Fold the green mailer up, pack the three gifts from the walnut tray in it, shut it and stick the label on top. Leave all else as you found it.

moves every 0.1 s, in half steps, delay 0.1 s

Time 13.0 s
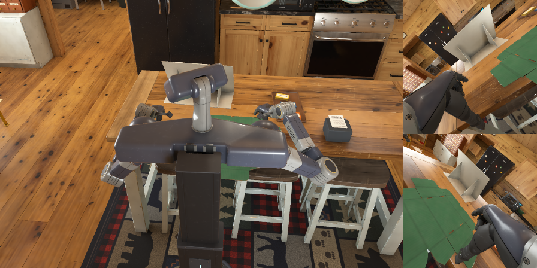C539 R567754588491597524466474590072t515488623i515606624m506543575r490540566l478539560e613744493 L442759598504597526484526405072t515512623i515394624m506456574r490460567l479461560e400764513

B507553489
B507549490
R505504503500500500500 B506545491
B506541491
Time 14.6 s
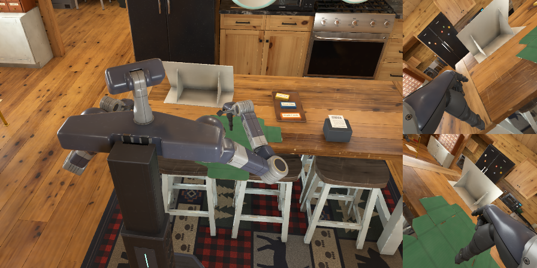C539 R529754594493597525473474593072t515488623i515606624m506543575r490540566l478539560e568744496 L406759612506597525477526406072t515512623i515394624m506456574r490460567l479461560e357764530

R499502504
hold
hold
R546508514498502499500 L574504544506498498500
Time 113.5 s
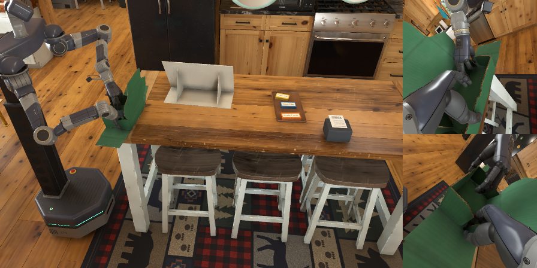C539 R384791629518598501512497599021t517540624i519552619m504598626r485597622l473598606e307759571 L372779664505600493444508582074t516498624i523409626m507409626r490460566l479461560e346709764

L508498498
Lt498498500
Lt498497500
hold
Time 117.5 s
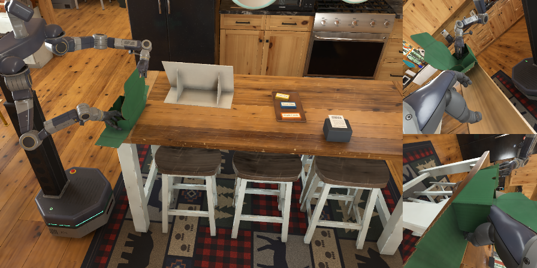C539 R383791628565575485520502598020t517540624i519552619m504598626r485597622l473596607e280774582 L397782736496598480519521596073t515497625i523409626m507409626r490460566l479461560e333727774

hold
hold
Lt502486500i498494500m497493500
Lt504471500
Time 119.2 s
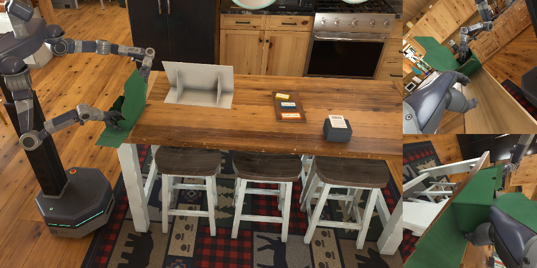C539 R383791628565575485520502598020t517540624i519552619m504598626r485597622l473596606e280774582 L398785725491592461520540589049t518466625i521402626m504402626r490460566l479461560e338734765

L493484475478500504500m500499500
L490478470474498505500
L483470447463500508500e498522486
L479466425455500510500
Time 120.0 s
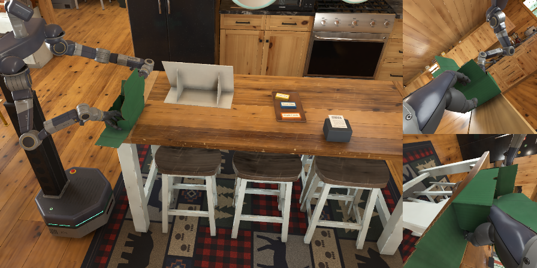C539 R383791628565575485520502598020t518540624i519552619m504598626r485597622l473597606e280774582 L393776701483564425514577562048t518465625i521402626m504402625r490460566l479461560e336746758

L490498472
L495498489498500499500i500499499m500499500
hold
L498500499500500500500i501498499
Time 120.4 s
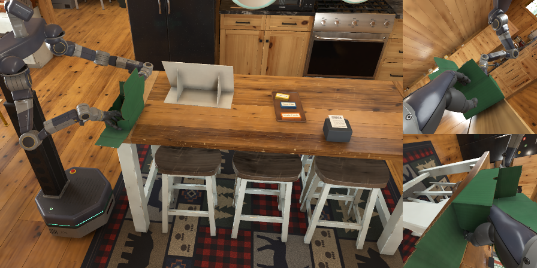C539 R383791628565575485520502598020t518540624i519552619m504598626r485597622l473597606e280774582 L392776698483561423514579560048t518465625i521402625m504402625r490460566l479461560e335748757

L497500497i501497499
L490498478502500499500i501497500e494500508
L482498459506498498500
L480498452515498496500i500500501
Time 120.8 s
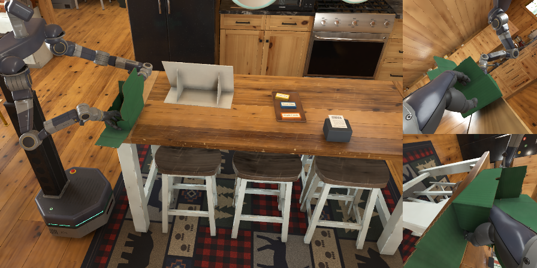C539 R383791628565574485520502598020t518539624i519551619m503598625r485597622l473597606e280774582 L390776694483563424514578561050t518465625i522400625m504402625r490460566l479461560e333749759

Rt504519492m501501500 L485500452526500495500i499501501
Rt502519492m502504499 L491506461522500496500i499503501m500499501
R496512501t501520492m502507499 Li498504501m500497502
Rt501521491i501488493m503509499 Li498501499m500494502
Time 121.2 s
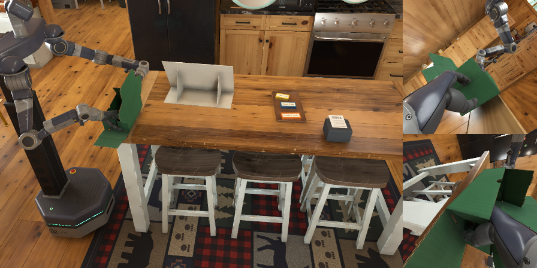C539 R383791628566574485520502598022t518538624i519551619m504598625r485597622l473597606e279774582 L389775690485570430515571569046t518465625i521403626m504406625r490460566l479461560e332748761

Rt500521491m502509500 Li498496498m500490501
Rm502507500 Li498492497m501485499
Li497490496m501481498
Rt503520492m500498501 L496506485506502498500t497500499i502500500m503499499
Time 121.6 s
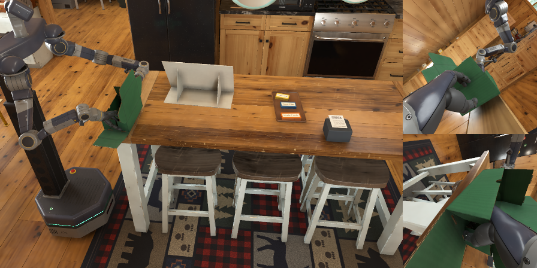C539 R383791628566574485520501598022t517539624i517552619m504600625r485597622l473597606e279775583 L389775690486570430515571569049t518465625i521400624m504403625r490460566l479461560e332748761

Rm500497501 L495506481524502497500t497495498i502506502m503506500r500500499l500500499
Rm500496502 L495504474548504493500t498495498m502506500r500500498l500500498e518454520
Rt503521491m500498501 L493506473557502488500t500495498i501503501m500502500e523440525
Rm500501500 L493508475554500485500t500496498m500500501r500499498l500499498e520442521
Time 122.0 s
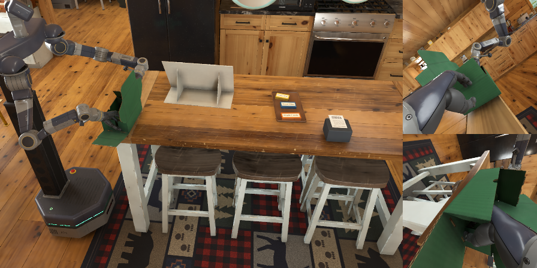C539 R383791627565574485520502598022t517538624i517552619m504597626r485597622l473597606e279774582 L389776688487583446518555582034t516461623i522413627m506410625r490460565l479461558e333744764

Rt504522491m500502499 L494510479548498480500t499500500i501491499m500497501e517448516
L494520479547498476500t500501500e514452513
R496506509 L493526481546498473500t500500501i501493499m500499500e515450510
R496504509 L494534485545496469500t500498500i501492500r500500499
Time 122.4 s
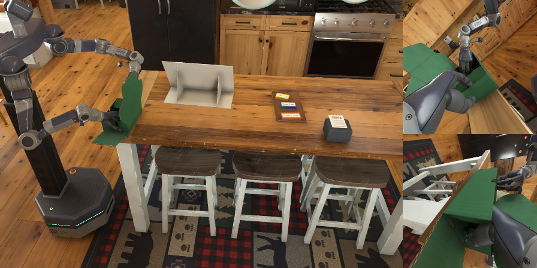C539 R383791627565574484520503598023t516538624i517552620m504598626r485597622l473597606e279774582 L388775687501597475521524595032t516460622i522416626m506409626r490459563l478460557e336732768

L496548487543496461500t500497499i501492501m500502500
R496502509 L497562490540500451500t500496498m500502500l501500499
L501576496539502446500t501496498i501491501m500502500r500500499
R508504498500500500500 L510506499498500507500t500498499m500502500
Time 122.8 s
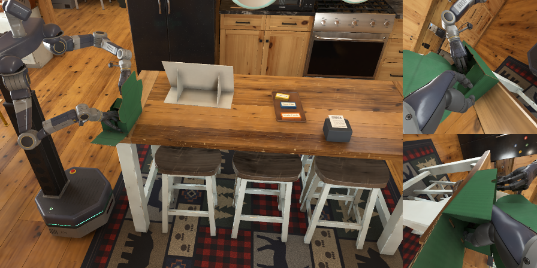C539 R382791627566574484520503598023t517538624i517552620m504598625r485597622l473597606e280774582 L386772684535594495523497597023t516456621i521424626m506411625r490459562l479460556e335721773

L518508505492498531500t500508502i502492501m500506500r500500501l500500501
Lt499519504i501504499m500512500r499500502l500500502
Rt502520492 Lt499523504i501513499m500513500r500501503
Ri503485492 Lt499517502i500514498r500500502l500500502
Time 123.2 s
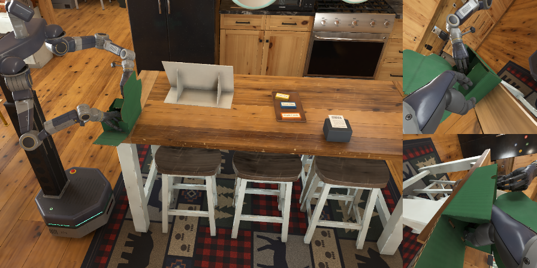C539 R384791626566574484521503598021t517540624i517553620m504598625r485597622l473597606e280774582 L388773684520597489523506597035t515471624i523418626m506422626r490459564l479460558e336724772

R496504501t502519492 Li500512498r500500502
Li500510499l500501501
Li500508499
Li500507499
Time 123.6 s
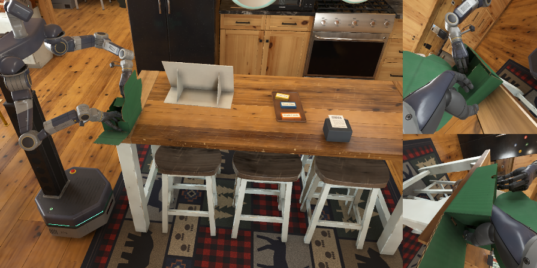C539 R384791626566574484521503598021t517540624i517553619m504598625r485597622l473597606e280774582 L388772684521597490522505597038t515479625i523426625m506426625r490459566l479461559e336723772

L502508506
hold
Li500504500
hold
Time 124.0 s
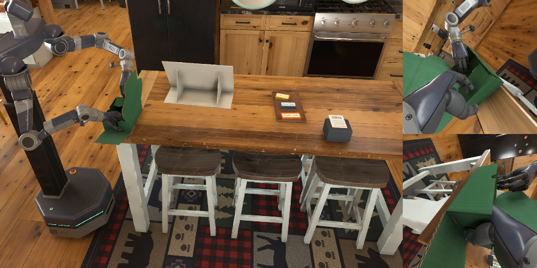C539 R384791627566574484521503598021t517540624i518553619m504598625r485597622l473597606e280774582 L388772684522597490522505597037t515480625i523429624m506426625r490459566l479461559e336723772

Li501502501
Lt502485500i501485500m498486500
Li501481501m498483501
Li499481501m498483501
Li499481498m499486499
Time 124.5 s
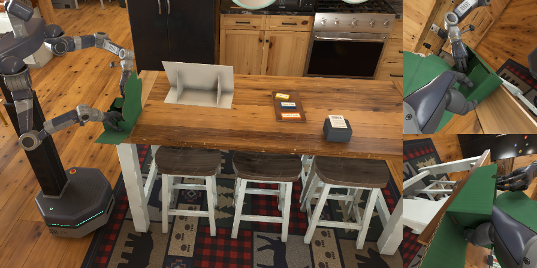C539 R384791627566574484521503598021t517540624i518553619m504598625r485597622l473597606e280774582 L388773685522597491522504597040t517466625i524412626m504410626r490459566l479461559e336723772

Lt500499500i499481497
Li501481496m500495499
Li504487497
Li504499500
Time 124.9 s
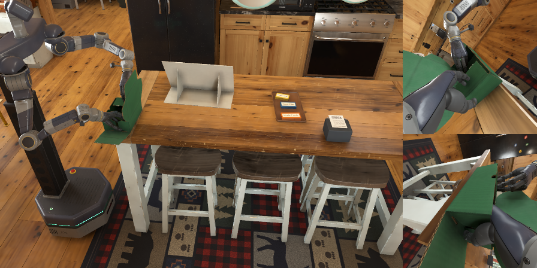C539 R384791627566574484521503598021t517540624i518553619m504598625r485597622l473597606e280774582 L388773685522597491522504597054t517465625i524390622m504402625r490459566l479461559e336723772

Li502509503
Li499511503
Li498511503
Li497513502
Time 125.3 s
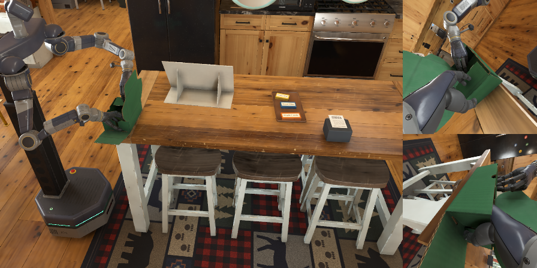C539 R384791627566574484521503598021t517540624i518553619m504598625r485597622l473597606e280774582 L388773685522597491522504597050t516465625i526399625m504401625r490459566l479461559e336723772

Li497514502
Li498512501
Li500507501
Li502501500
L496504499499498502500t499513500i501504500m502507500
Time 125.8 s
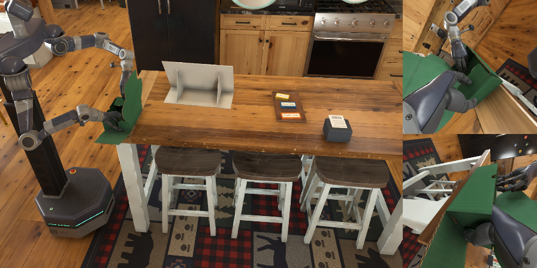C539 R384791627566574484521503598021t517540624i518553619m504598625r485597622l473597606e280774582 L388773684522597491522504597045t516465625i523408626m504401625r490459566l479461559e336723772

L488508493492494508500i500509500m502512500
L482512488487490514500i500510500m502512500
L482516488491492513500i501510500m501512500
L485520492498494509500i501510500m500512500
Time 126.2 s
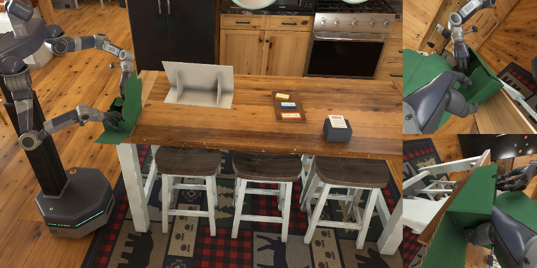C539 R384791627566574484521503598021t517540624i518553619m504598625r485597622l473597606e280774582 L387774683517598486518511598048t515477625i523415626m506412625r490459566l479461559e335726772

L490524494508498506500i501511500m500512500
L493528498515500502500t500498500i501501500m500501500
L498528499520502497500t500490498i500502499m500501499r500500499l500500499e523474487
L497526497523502487500t500492498i500500499r500500498l500500498
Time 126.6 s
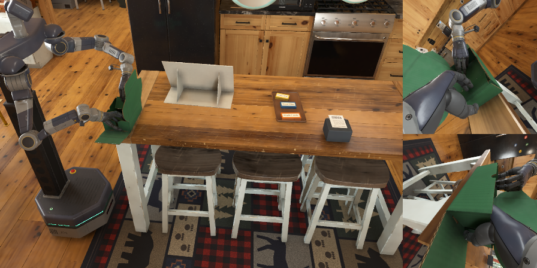C539 R384791627566574484521503598021t517540624i518552619m504598625r485597622l473597606e280774582 L385779682513599491514507599040t515477625i523422626m506423625r490459566l479461559e337725770

L496520495525500470500t500493498i500503499m500503499
L495520497526502458500i500503500m500502500r500500498
L493520498525504449500
L493518498523506450500t500499500
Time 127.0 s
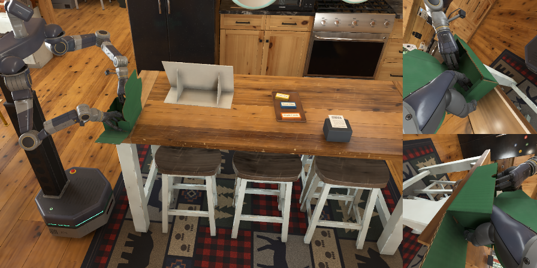C539 R384791627566574484521503598021t517540624i518552619m504598625r485597622l473597606e280774582 L385783681536593509515485598030t515469623i523423625m506425624r490460563l478461557e340717770

L495516497519506457500m500501500
L498516499516506467500t500499500i500502500l501499499
L500516500511506474500t500499500m500501500
L501514502509506481500m500501500r500500499
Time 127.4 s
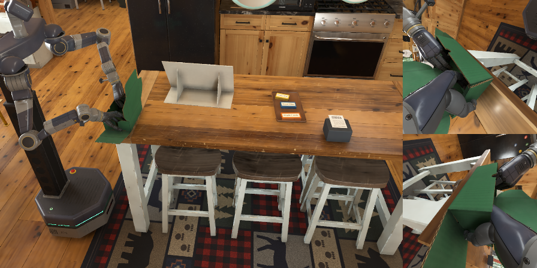C539 R384791627566574484521503598020t517540624i518552619m504598625r485597622l473597606e280774582 L385786681562577518512469594028t516468623i523424625m506426624r490460563l479460557e341719768

Lt500498500i501503500r500499498l500500499
Lt500496499i501503500m500501500l500500498
Lt501494499m500502500r500499497
Li500504500l500499498
Lt501493499
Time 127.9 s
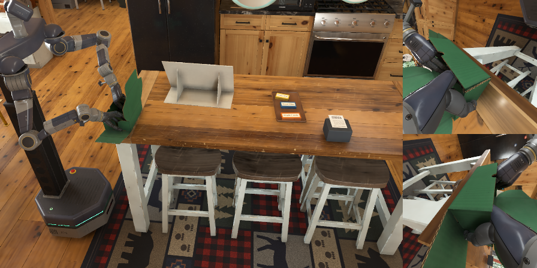C539 R384791627566574484521503598020t517540624i518552619m504598625r485597622l473597606e280774582 L385787680566573518512466593028t515468623i523424625m506427624r490459560l479460555e341720768

Lt501492498i500505500m500502500
Lt501491497i501506499m500502499r500500501l500501501
Lt501489497i501509499m500504499
Lt501488496
Lt501487496i500510499m500504499
Lt501486496m500504499
Lt501485495i500510499m500505499
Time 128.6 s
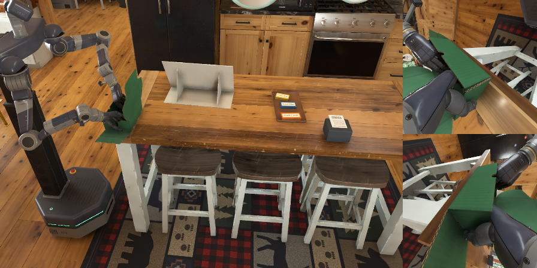C539 R384791627566574484521503598020t517540624i518552619m504598625r485597622l473597606e280774582 L385787680566573518512466593026t516467623i523424625m506429624r490458560l478460555e341720768

Lt501484495i500511499
Lt501483494m500506498
Lt501481493i500512498
hold
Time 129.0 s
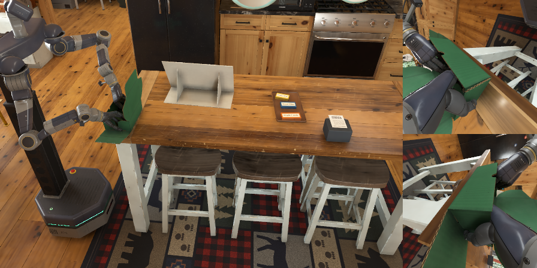C539 R384791627566574484521503598020t517540624i518552619m504598625r485597622l473597606e280774582 L385787681566573517512466593024t516467623i523425625m506430624r490458560l478460555e341720768

Lt501480492i500512498m500506498r500500499l501499499
Lt502478492i499513498m500507498
hold
Lt502477491i499513498m500508498
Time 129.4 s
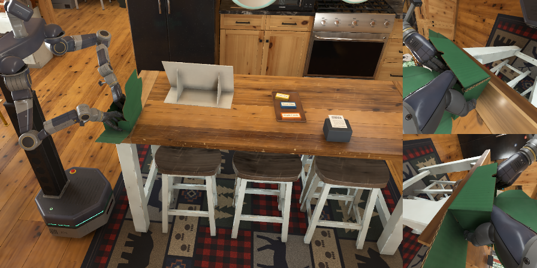C539 R384791627566574484521503598020t517540624i518552619m504598625r485597622l473597606e280774582 L385787681566573518512466593020t515465623i523428625m506432624r490458560l479459554e341720768

Lt502475490i499514497m500509497
Lt503475489r499500499
Lt504474489i499513497m499508497l500500499
Lt504474488i499512497m499508497
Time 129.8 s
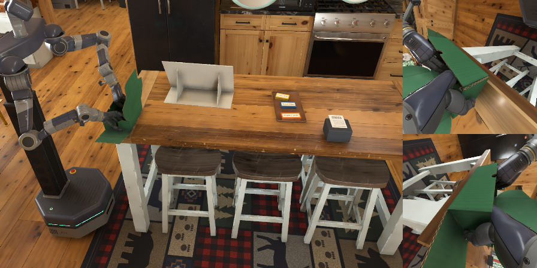C539 R384791627566574484521503598021t517540624i518552619m504598625r485597622l473597606e280774582 L386787682566572519512465593009t515461622i523435624m506438622r490458559l479459554e341720768

Lt504473487i500510497m499507498r500500499
Lt505472486i499510497m500507498
Lt505470485i499511497m500507498
Lt505469484m500507497r500500499
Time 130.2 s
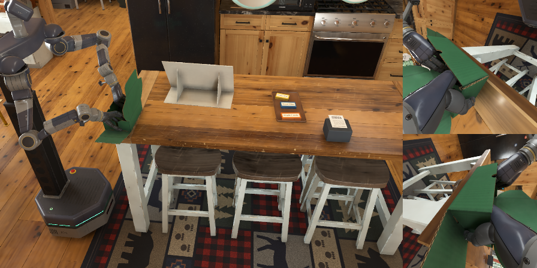C539 R384791627566574484521503598021t517540624i518552619m504598625r485597622l473597606e280774582 L386787682567572519512464593006t515460622i523437624m506440622r490457558l478459553e341720768

Lt504475488i499508498m500506498
Lt501490496i500503499m500502499
Lt500501500i500499500m500499500r500500501
Lt500502500i500498500m500498500
Lt500503500i500497500m500496500
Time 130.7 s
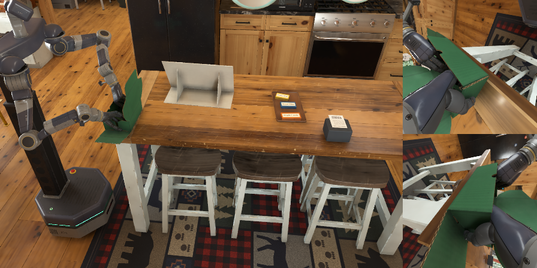C539 R384791627566574484521503598021t517540624i518552619m504598625r485597622l473597606e280774582 L386787682566572519512465593009t515462623i523436624m506440622r490457558l478459553e341720768

Lt500503499i500496500m500495500
Lt500511501i500494501m500494502r500500502l500501502
Lt500514501m500494502l500501504
Lt501515502i501498501m500495503r500502505
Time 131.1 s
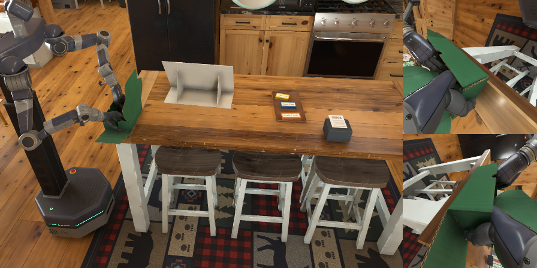C539 R384791627566574484521503598021t517540624i518552619m504598625r485597622l473597606e280774582 L386787681566572519512465593019t515467622i523432624m506435622r490457559l478460553e341720768

Lt501511501i501499501l500500503
Lt500503501r500500502
L499498504t500498500m500499500r500500502l501500502
L498498509500498500500t500496500
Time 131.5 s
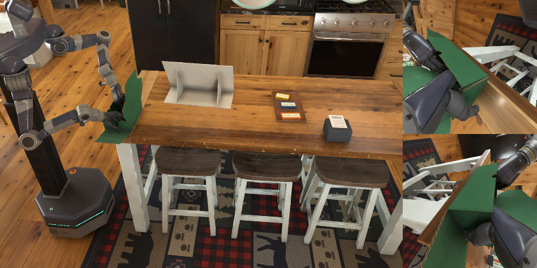C539 R384791627565574484521503598020t517540624i518552619m504598625r485597622l473597606e280774582 L386787681566572519512465593037t515482624i524429626m506430625r490458564l478460558e341720768

L498500507
Lr500501501l500501501
hold
Lr500502501l500500501
Lt499497500i500504500m500503500
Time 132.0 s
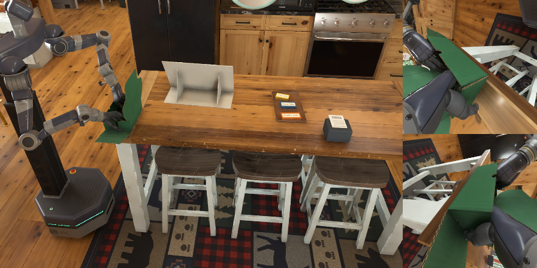C539 R384791627565574484521503598020t517540624i518552619m504598625r485597622l473597606e280774582 L386787682566572519511465593034t516478624i524429626m506429625r490459566l478461559e340720769

Lt499495500i500506500m500504500r500501500
Lt500495500i500506500m501504500
Lt500495500i500506500m501504500
Lt500496500m500504500
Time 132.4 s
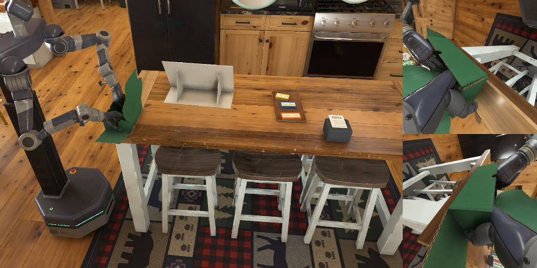C539 R384791627565574484521503598020t517540624i518552619m504598625r485597622l473597606e280774582 L386787682566572520511465593024t515473624i524435626m507434625r490460566l478461560e340720769

Lt500501500i500501499m500505500
Lm500505500
Lm500505500
Lm500505500
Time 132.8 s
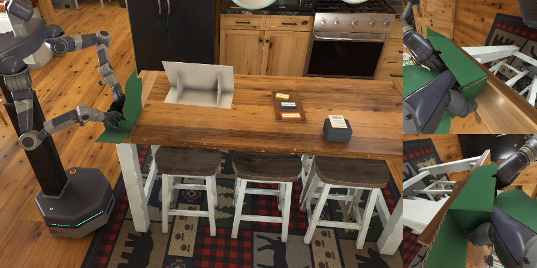C539 R384791627565574484520503598020t516540624i518552619m504598625r485597622l473597606e280774582 L386787682566572519511465593021t515473624i524435625m507439625r490460566l478461560e340720769

Lt501494499i499502500m500502499
Lt502477493i498510497m499510495r500499498l501500498
Lt504463483i497518493m499517490r500500497
Lt504464481i497521491m498521488l501500497
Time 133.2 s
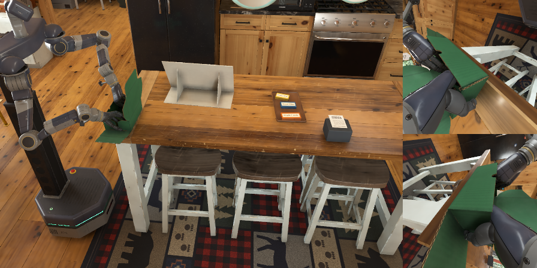C539 R384791627565574484520503598020t516540623i518552619m504598625r485597622l473597606e280774582 L386787682566573519512465593006t516461621i523438624m507441625r490459565l479461558e340720769

Lt503471485m498521488r500500497
Lt502470484i497520492m496523487r500500497l501500497
hold
Lr500500497l500500498
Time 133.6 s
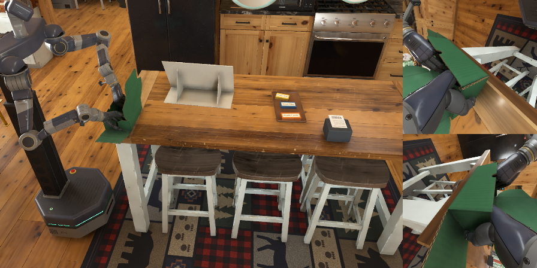C539 R384791627566574484520503598020t516540623i518552619m504598625r485597622l473597606e280774582 L385787682566573519512466593005t516462622i521440624m507442624r490459563l479461556e340720769

Ll500500498
hold
Lt502469483r500499497l500499498
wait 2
Lr500499497l500499498
hold
Lt501470484
